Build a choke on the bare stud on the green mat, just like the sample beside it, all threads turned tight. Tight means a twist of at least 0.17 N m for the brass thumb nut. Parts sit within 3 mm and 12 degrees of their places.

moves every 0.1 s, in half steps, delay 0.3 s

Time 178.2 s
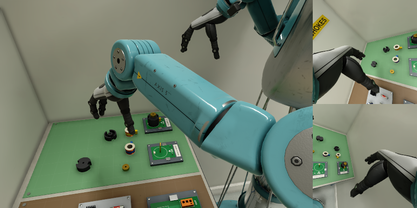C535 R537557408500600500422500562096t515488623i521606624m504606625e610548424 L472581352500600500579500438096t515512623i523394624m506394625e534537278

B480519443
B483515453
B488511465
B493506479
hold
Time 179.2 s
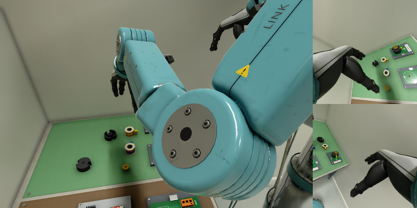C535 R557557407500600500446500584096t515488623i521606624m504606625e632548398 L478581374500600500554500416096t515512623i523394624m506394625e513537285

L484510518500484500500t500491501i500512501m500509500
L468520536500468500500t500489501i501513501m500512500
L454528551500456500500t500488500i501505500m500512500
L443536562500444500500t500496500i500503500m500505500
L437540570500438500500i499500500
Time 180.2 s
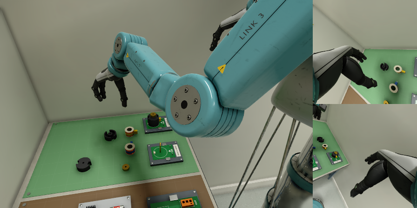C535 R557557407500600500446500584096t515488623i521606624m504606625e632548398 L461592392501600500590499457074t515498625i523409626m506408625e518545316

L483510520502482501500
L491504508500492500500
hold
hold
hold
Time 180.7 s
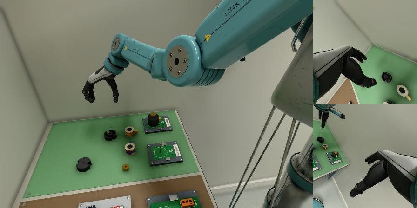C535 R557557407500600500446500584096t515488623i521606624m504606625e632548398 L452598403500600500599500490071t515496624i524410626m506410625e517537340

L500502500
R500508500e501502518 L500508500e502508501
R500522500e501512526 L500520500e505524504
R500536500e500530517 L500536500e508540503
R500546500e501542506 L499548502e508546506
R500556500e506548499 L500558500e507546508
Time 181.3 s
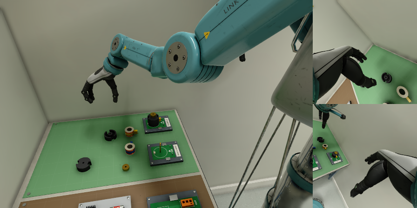C535 R557558406500600500446500584096t515488623i521606624m504606625e632548399 L451598403500600500600500491072t515497624i524410626m506409625e517537341

R500552500e504546498 L500552500e505546506
R500544500e500544500 L500544500e505546504
R500540500e497542500 L500538500e504546501
R500540500e497542500 L500540500e504546501
R500542500e499542502 L500542500e503546502
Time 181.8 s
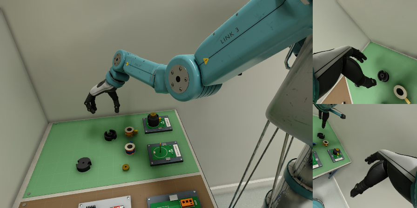C535 R558570407500600500446500584096t515488623i521606624m504606625e633558401 L451611403501600500600499491072t515497624i524410626m506409625e519548343

R500542500e499542502 L500542500e503546502
R500540500e497542500 L500542500e504546501
R500540500e497542500 L500542500e506548502
R500534500e493542502 L500536500e506550502
R500522500e492534504 L500522500e507544500
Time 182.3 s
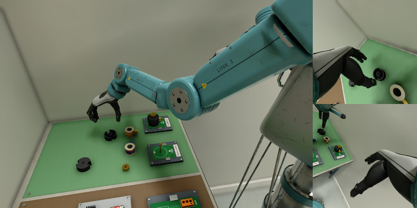C535 R557581407500600500446500584096t515488623i521606624m504606625e632570401 L451622403500600500600500491072t515497624i524410626m506409625e520560343

Le506524502
hold
hold
hold
hold
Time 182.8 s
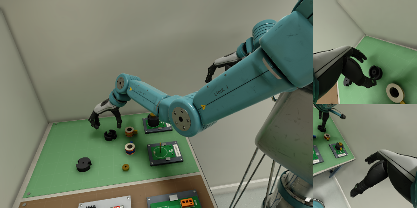C535 R557588407500600500446500584096t515488623i521606624m504606625e631579402 L451629403500600500600500491072t515497624i524410626m506409625e521571344

L500512500t500494500i500503500m500504500
R500502500 L500522500t500493500i500504500m500505500
L501534498i500504500m500505500
L501540498t500494500i500504500m500505500
L501540498t500495500i500504500m501505500
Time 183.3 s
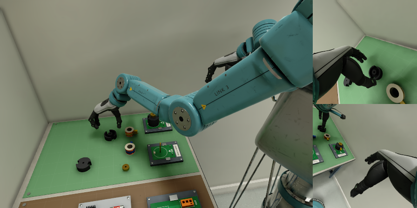C535 R557588407500600500446500584096t515488623i521606624m504606625e631578402 L451630403500600500600500491070t515496624i524410626m506410625e521571344

L500536500500500503500t500496500i500504500m501505500
L500526500t500496500i500504500m500505500
L500516500t500496500i500505500m500505500
L500508500t500501500i500505500m500505500
Li500505500m500505500
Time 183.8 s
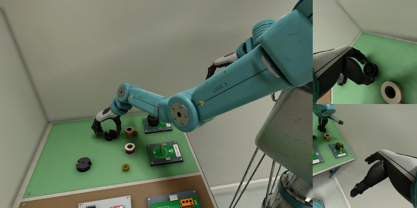C535 R557588407500600500446500584096t515488623i521606624m504606625e631579402 L451640403499600500600501491053t515486624i524418626m507419625e520569346

Li500505500m500505500
Li500505500m500505500
Li500506500m500499500
Lt500495500i500501499m500501499
Lt501488499i500503499m500504498
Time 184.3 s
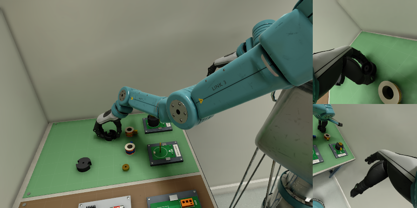C535 R557588407500600500446500584096t515488623i521606624m504606625e631579402 L451641403499600500600501491047t515487624i524425626m507426626e520568347

Lt501482498i499506499m500508498
Li499507499
L500498500t501484497i499509498m499509498
L500490500t501484498
L500478500
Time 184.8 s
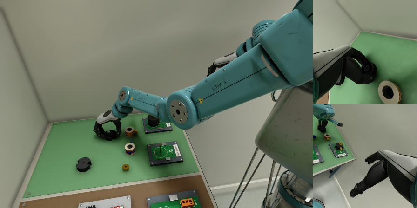C535 R557588407500600500446500584096t515488623i521606624m504606625e631579402 L451641403499600500600501491043t515485624i524426625m507427625e520568347

L500460500500508500500i499508499m500508498
L501444498500518500500
L508434493500536500500e491524438
L521436488500556500500e482524417
L542454481500568497500e488526406
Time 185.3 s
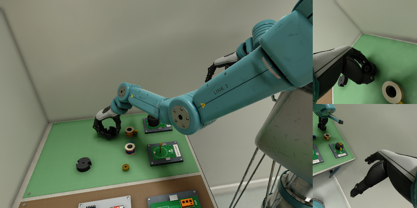C535 R557588407500600500446500584096t515488623i521606624m504606625e631579402 L451635403499600500599501487043t515485624i524427625m506428625e521570345

L558470473500570497500e494522405
L567486470500570500500
L568496469500570500500
L570504467501568498500
L568504466501568498500
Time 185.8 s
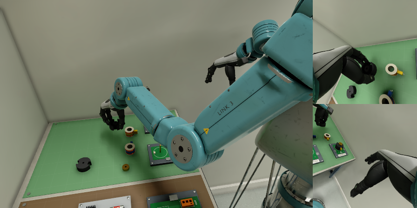C535 R557588407500600500446500584096t515488623i521606624m504606625e631578402 L463623397499600500575501434043t516485624i524427625m506428625e519578319

L568504466500568497500
L567502468500568497500
L567502468501570498500
L567504468500570500500
L567504468498566499500
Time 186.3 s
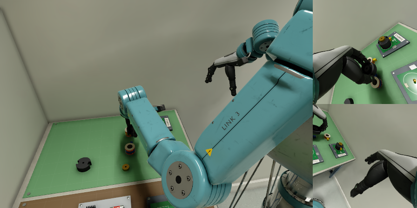C535 R557588407500600500446500584096t515488623i521606624m504606625e631578402 L479623390500600500528500404043t516485624i524427625m506428625e516575303

L563502470500564497500
L555502474500556497500
L541502478498544499500t500483497
L528502486500530500500
L517502490501518498500
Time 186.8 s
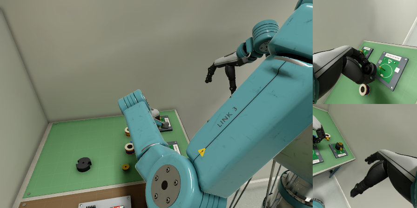C535 R557588407500600500446500584096t515488623i521606624m504606625e631578402 L498624381500600500464500407043t516485624i524427625m506428625e509568292

L508500496500508500500
L501500498498502499500
hold
hold
L500498500500500500500
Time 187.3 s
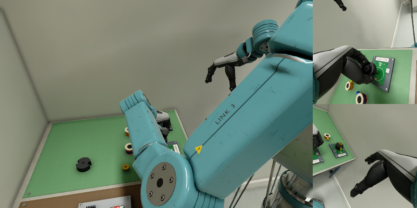C535 R557588407500600500446500584096t515488623i521606624m504606625e631578402 L503624379500600501450500413043t515485624i524426625m506428625e508567292

hold
L500500500
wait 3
L500500500
L500504503
L500506503
L500508503
L500510500
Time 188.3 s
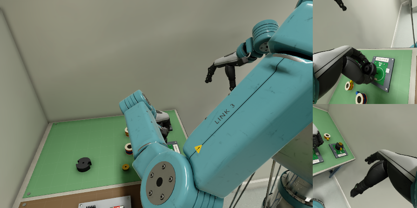C535 R557588407500600500446500584096t515488623i521606624m504606625e631578402 L502624379501600500450500413043t515485624i524427625m506428625e508567292

L500512500
L500512500
L500510500
L500508500
L500510500
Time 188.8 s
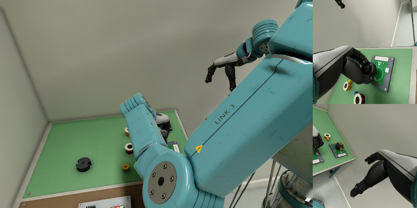C535 R557588407500600500446500584096t515488623i521606624m504606625e631578402 L502627379501600500450500413043t515485624i524426625m506428625e508568293

L500510500
L500510500
L500510500
L500510500
L500510500
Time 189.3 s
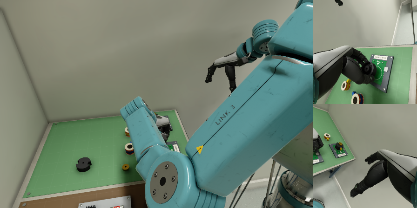C535 R557588407500600500446500584096t515488623i521606624m504606625e631578402 L502630379501600500450500413043t515485624i524426625m506428625e509569294

L500512500
L500512500
L500510500
L500510500
L500510500
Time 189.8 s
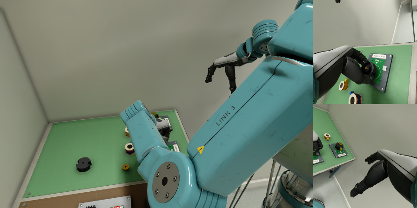C535 R557588407500600500446500584096t515488623i521606624m504606625e631578402 L502633379501600500450501413043t515485624i524426625m506428625e510570294

L500510500
L500510500
L500510500
L500510500
L500510500
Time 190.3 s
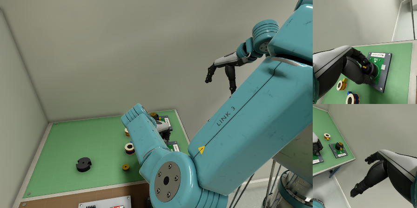C535 R557588407500600500446500584096t515488623i521606624m504606625e631578402 L502636379501600500450500413043t515485624i524426626m506428625e511571295

L500510500
L500508500
L500504500
hold
hold
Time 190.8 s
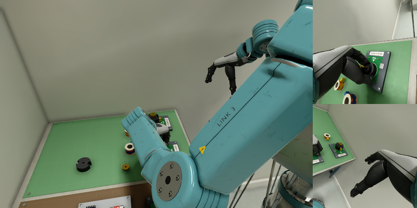C535 R557588407500600500446500584096t515488623i521606624m504606625e631578402 L502639379501600500450501413043t515485624i524426625m506428625e511571296

Lt501492499i499504499m500504499
Lt500499500i500500501m500501500
Lt500501500i500499500m500499500
L500500500t500501500i500498500m500498500
L500492500t500502500m500498500
L500480500t500502500i500497500m500497500
L500458500t500506500i500492500m500491500
L499438502500498500500t500504500
L486426512500488500500t500501500e484486491
L471426526500478500500e486490505
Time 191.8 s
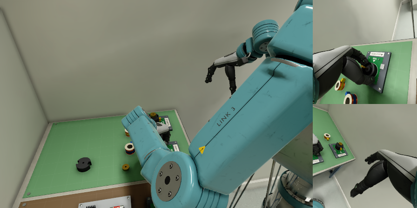C535 R557588407500600500446500584096t515488623i521606624m504606625e631578402 L502637379501600500450500413049t515488624i524424626m506425625e511571296

L448452546500474500500
L429484564500472500500
L420506573500470500500
L420510573500470500500
L423516570500472500500
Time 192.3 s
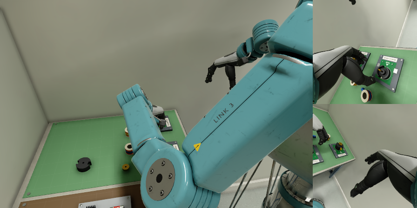C535 R557588407500600500446500584096t515488623i521606624m504606625e631578402 L496620384500600500462500408059t515491624i524416626m506417625e507568296

L429526564500474503500
L444538551500476503500
L463544532500482503500
L481538516500490503500
L492526507
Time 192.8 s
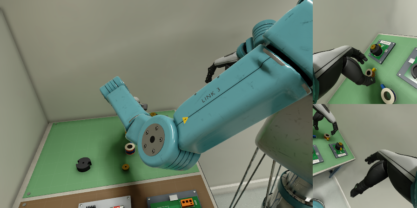C535 R557588407500600500446500584096t515488623i521606624m504606625e631578402 L475625404501600500489500401059t515490624i524416626m506417625e505567322

L499514502500498500500
hold
hold
hold
hold
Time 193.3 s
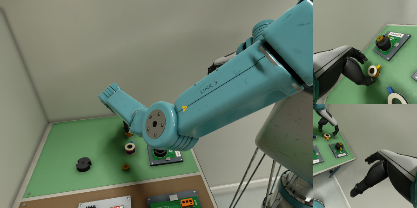C535 R557588407500600500446500584096t515488623i521606624m504606625e631578402 L471632407500600500496500400059t515490624i524416626m506417625e506567327

L500506500t500494500i500504500m500505500
L502514501
L502520504t500494500i500505500m500505500
L500522503t500496500i500505500m500505500
L500520500t500496500i500505500m500505500
L500520500t500496500i500506500m500505500
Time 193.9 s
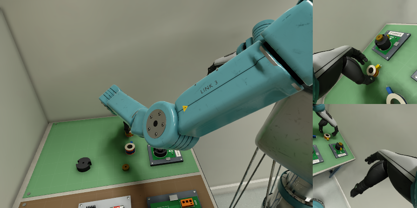C535 R557588407500600500446500584096t515488623i521606624m504606625e631578402 L471634408500600500496500400049t515485624i524420626m506421625e507567328

L500516500t500496500i500506500m500505500
L500510500t500496500i500506500m500505500
L500504500t500501500i500506500m500505500
Li500506500m500505500
Li500501500m501505500
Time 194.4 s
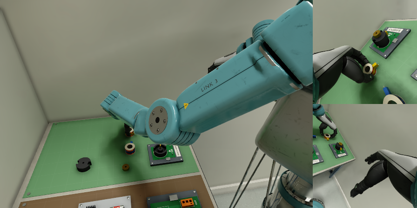C535 R557588407500600500446500584096t515488623i521606624m504606625e631578402 L471639408500600500496500400037t515481624i524428626m506428625e508567331

Lm501506500
Lt500495499i500504499m500501499
Lt501489498i499507498m499503498
Lt501484497i499509498m499505497
Lt501487498i499507498m500505498
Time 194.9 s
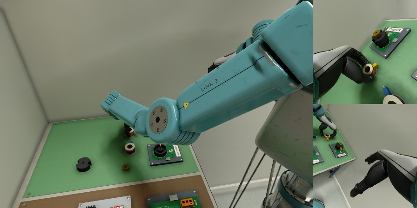C535 R557588407500600500446500584096t515488623i521606624m504606625e631578402 L471639408500600500496500400034t515482624i524433626m507434626e508567331

Lt501488499
L500498500
L500492500
L500482500
L500464500
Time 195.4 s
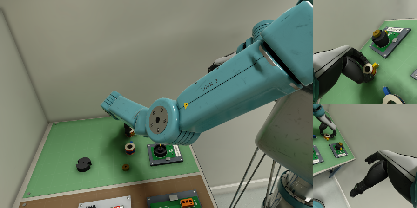C535 R557588407500600500446500584096t515488623i521606624m504606625e631578402 L471639408500600500496500400031t515480624i524434625m506434625e508567331

L503446500502498501500
L513430490502496501500t502487498
L526426475500492500500t502486497i499507498
L545446456500490500500t502484496i499508498m500506498
L563474442500490500500i499509498
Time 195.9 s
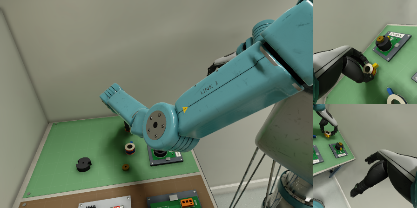C535 R557588407500600500446500584096t515488623i521606624m504606625e631578402 L472630408500600500497500400031t515480625i524434625m506434625e507568326

L574492435500490497500
L575500434500490497500
L571504436500490500500
L566502439500490500500
L556502449500492500500e538508443
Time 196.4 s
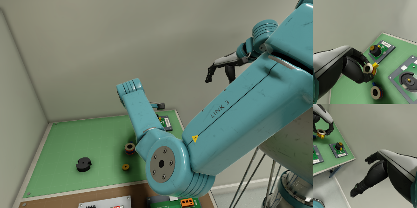C535 R557588407500600500446500584096t515488623i521606624m504606625e631578402 L488621392500600500507500400031t515480624i525434626m507434625e510571300

L544502461500494500500
L531502476
L519502484498498499500
L508510493
L502518497
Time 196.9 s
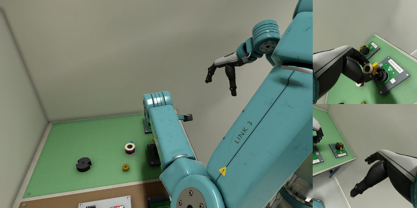C535 R557588407500600500446500584096t515488623i521606624m504606625e631579402 L501621381499600500514500401031t515480624i525434626m507434625e518573287

L500528500
L500532500
L500526500
L500518500
hold
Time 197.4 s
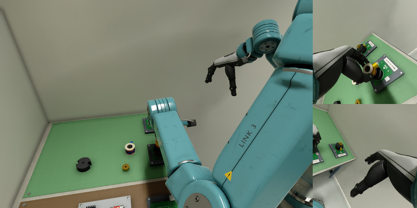C535 R557588407500600500446500584096t515488623i521606624m504606625e631578402 L502627379500600500514500401031t515480624i525434626m507434625e521574285

hold
hold
L500500500
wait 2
L497502500502498497500
L494504501503496492500
L494506501502494491500
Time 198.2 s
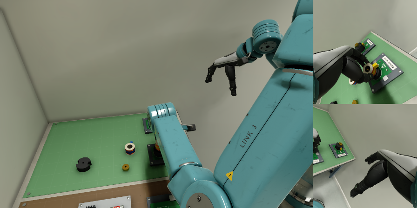C535 R557588407500600500446500584096t515488623i521606624m504606625e631578402 L502629379500600500514500401031t515480624i525434626m507434625e522574286

L497508500
L500510500
L502512501
L500512500
L500510500
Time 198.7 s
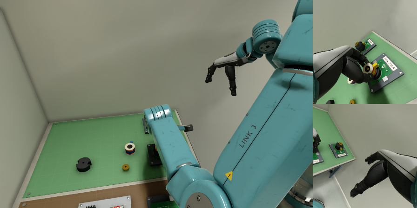C535 R557588407500600500446500584096t515488623i521606624m504606625e631578402 L502631379504600501517500402031t515480624i525434626m507434625e522574286

L500510500t503484497i498510497
L500510500
L500508500
hold
hold
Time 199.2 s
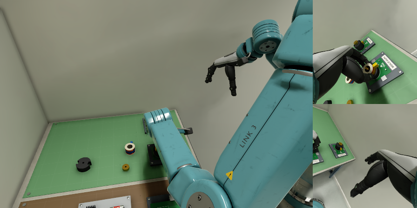C535 R557588407500600500446500584096t515488623i521606624m504606625e631578402 L502634379504600501517500402031t515480624i525434626m507434625e522575287

Lt501488498i499507498m500504499
L501500498t500496500i500502500m500501500
Lt500501500i500499500m500499500
Lt500501500i500499500m500499500
L500492500t500501500i500498500m500498500
L500480500t500502500i500498500m500497500
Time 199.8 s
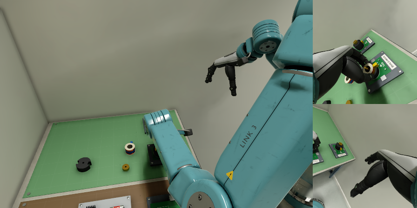C535 R557588407500600500446500584096t515488623i521606624m504606625e631578402 L502634379504600501517500402032t516481624i524434626m507434625e522575287

L499458502499500502500t500505500i500493500m500493500
L493442500500498503500t500510500i499487500m500487500
L466440495500492503500t500513500i499483500m500483500
L437452488500488500500t499510500i499486500m500486500
L412472484500484500500t499504500
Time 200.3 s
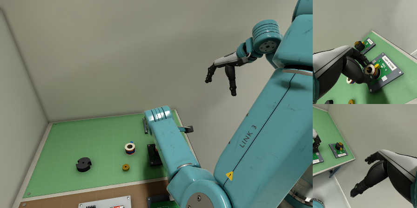C535 R557588407500600500446500584096t515488623i521606624m504606625e631578402 L502628379504600501517500402042t516485625i525428626m507428625e521574285

L399494482499484502500
L394504481499484502500e476488512
L393504480499484502500
L396506479499484502500
L394506481500484503500
